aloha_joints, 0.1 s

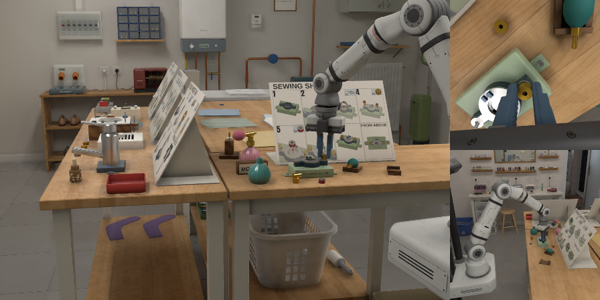R joints -20 25 102 0 53 -117, 554 176 66, 0 0 -100, -69 -73 -1, 17. Torso joints 427. Base. Camera -945 974 460, 93 -29 -22, -30 -95 0
[-0.342, 0.444, 1.775, 0.004, 0.918, -2.044, 0.15, 0.427, 0.000, 0.000, 0.000]

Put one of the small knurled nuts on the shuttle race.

[-0.345, 0.448, 1.773, -0.002, 0.916, -1.505, 0.00, 0.427, 0.000, 0.000, 0.000]
